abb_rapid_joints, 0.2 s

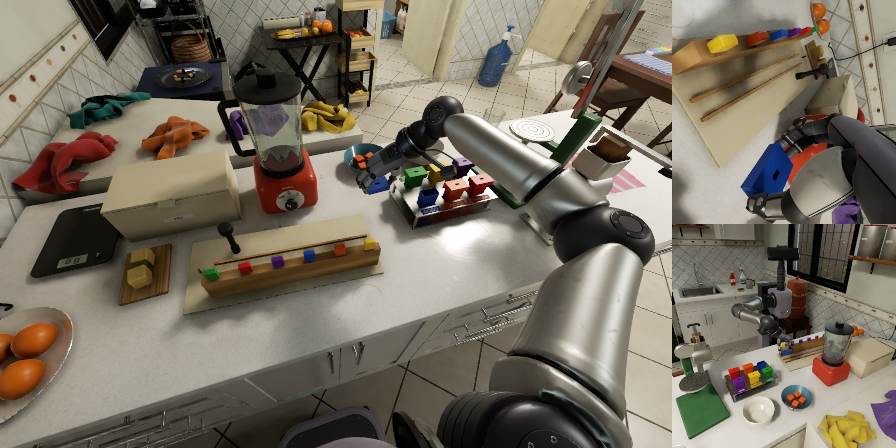R joints 98 63 87 81 -59 -70 -83, 549 -247 139, 32 -6 -95, -1 100 -7, 47, tips 13 8 104, 20 68 105, 5 68 105, -8 37 47. Torso joints 805. Base. Head -16 50. Camera 125 -23 563, 61 -18 -77, -28 -96 0
MoveAbsJ [98.5,63.2,87.1,81.5,-58.8,-70.4,-82.9], vmax, fine, tool0;
g_MoveTo 47.2;
Set_thumb [12.9,8.3,104.4];
Set_index [20.2,68.1,105.4];
Set_middle [5.2,68.1,105.0];
Set_ring [-8.5,36.5,46.8];
Set_torso [805.2];
Set_base [0.0,0.0,0.0];
Set_head [-16.2,50.4];

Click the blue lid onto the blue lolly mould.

MoveAbsJ [98.3,63.6,87.2,81.2,-58.4,-70.6,-83.7], vmax, fine, tool0;
g_MoveTo 32.3;
Set_thumb [14.7,38.6,98.4];
Set_index [18.8,52.1,103.1];
Set_middle [5.1,53.1,101.0];
Set_ring [-8.5,36.6,46.8];
Set_base [-3.2,-16.5,0.0];
